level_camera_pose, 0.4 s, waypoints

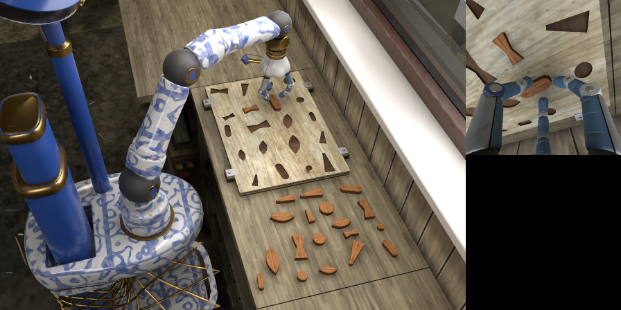R 121 1093 1230, -1 100 0, 65 1 76, 40, tips 0 -28 147, 24 14 146, -24 14 146. Base. Camera 1943, 0 75 66, 100 0 0
R530773558499600500565501576040t500500500i500500500m500500500 B500500500

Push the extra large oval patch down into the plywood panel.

R531773556499600500565501576026t500509500i494497500m506496500
